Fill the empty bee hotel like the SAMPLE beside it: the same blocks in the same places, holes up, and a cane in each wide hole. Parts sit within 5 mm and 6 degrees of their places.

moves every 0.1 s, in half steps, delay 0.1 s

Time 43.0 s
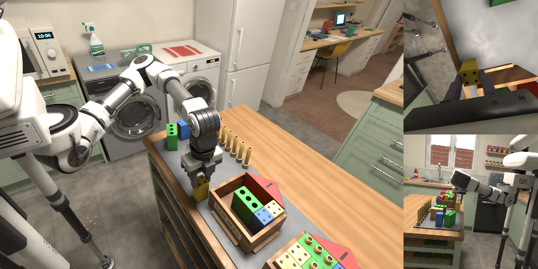C539 R505631352500600500585500552038e455573427

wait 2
R500490500
R500474500
R501444502
R501414502
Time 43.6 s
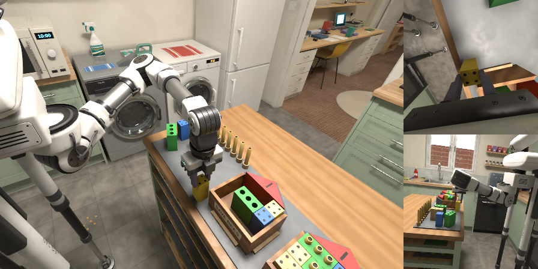C539 R505628352500600500585500552038e454570427

R506400500
R516402497
R536420493
R564444491
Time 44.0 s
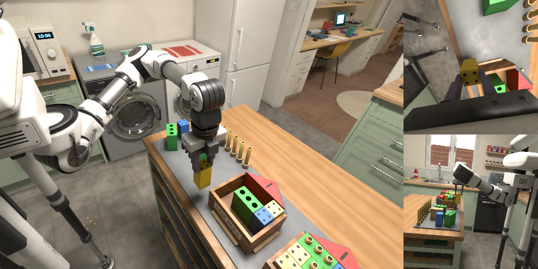C539 R507608352500600500585500552038e454562423

R588470486500498500500
R598488485
R584498487
R560502492501498498500
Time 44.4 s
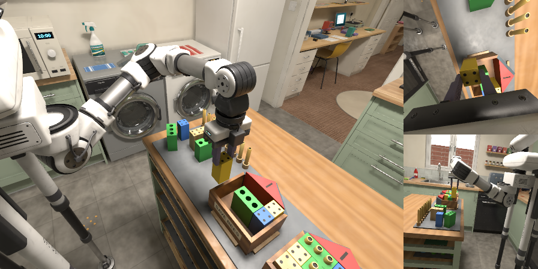C539 R524602349499600500585501553038e465561414

R534508496
R514514498
R504516499500500500500
R500514500
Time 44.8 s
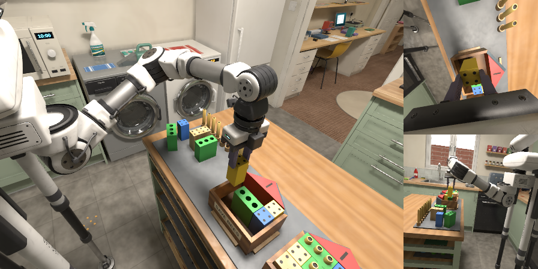C539 R531604348500600501584499554038e468562412

R500510500
hold
hold
hold
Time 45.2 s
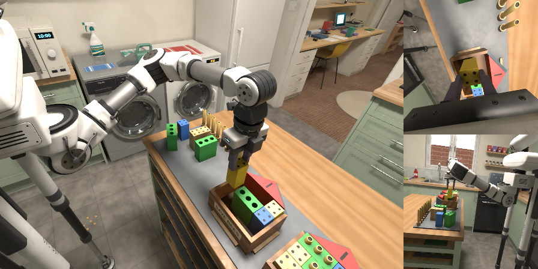C539 R531606348500600501584499554038e468563412

R500510500
R499520498
R501524498
R503524495
R503534495
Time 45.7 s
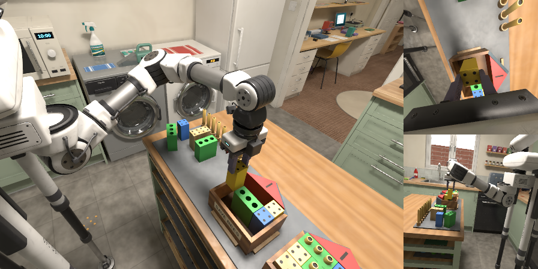C539 R531610348500600501584500554038e469565413

R501548498
R500560500
R499562502
R499556502
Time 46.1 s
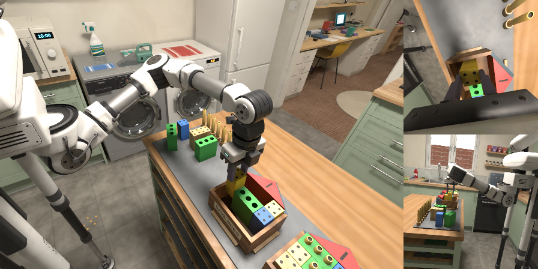C539 R531620348500600501584499554038e470569414

R498544501
R500528500
R500516500
hold
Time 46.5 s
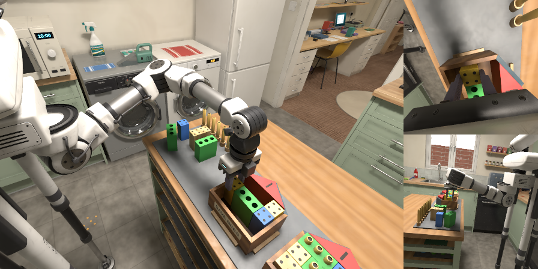C539 R531628348500600501584500554038e470572415

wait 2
R500500500500500500540
R500500500500500500540
R500500500500500500540
R500500500500500500540
R500500500500500500540
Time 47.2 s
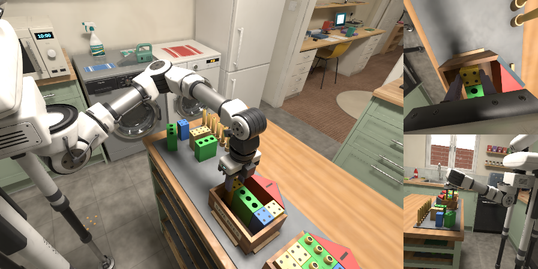C539 R531628348500600500584500554049e470572415

R500500500500500500540
R500500500500500500527
hold
hold
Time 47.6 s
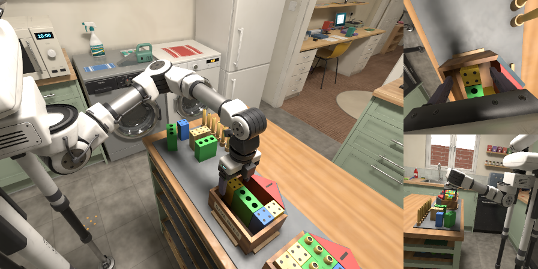C539 R531628348500600500584500554090e470572415

hold
R500490500
R500472500
R498462507
R492466521
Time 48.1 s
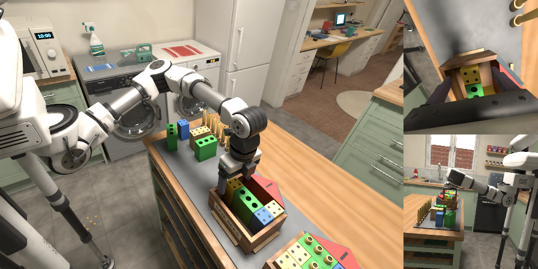C539 R531625348500600500584499554090e470570415

R481478548e466500531
R470488580500502500500
R461496604
R456500618500502500500
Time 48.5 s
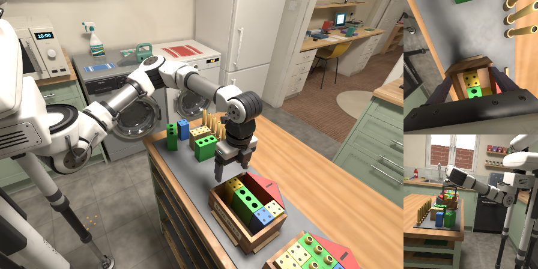C539 R526621360501600500585499553090e459571424

R453500621
R454500623500502500500
R454500623
R454500623501502502500
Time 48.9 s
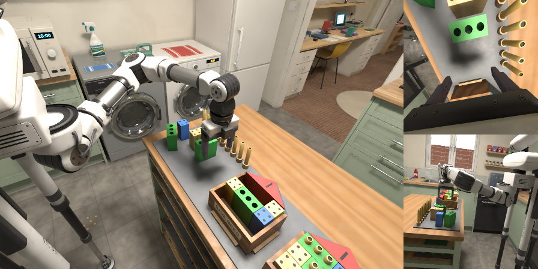C539 R517621384501600500585499552090e439574435

R454500618501502502500
R457500613500502500500
R465502596500502500500
R474506573
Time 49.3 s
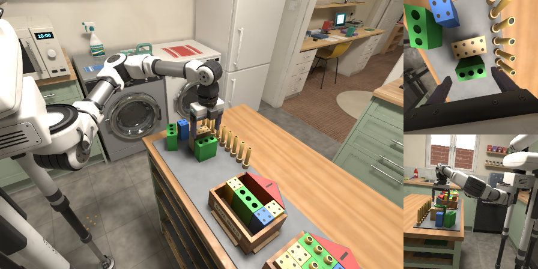C539 R507621408501600500586499551090e422578440

R486514542
R493522519
R497522505
R500516500
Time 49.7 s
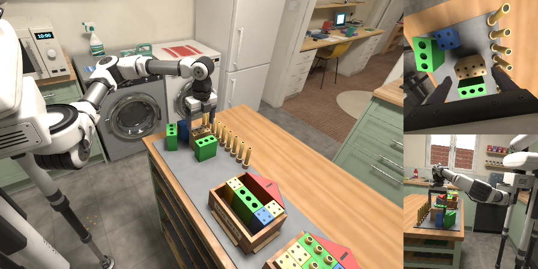C539 R505624415500600500586500551090e418580441

R500508500
R500504500
R500502500
hold
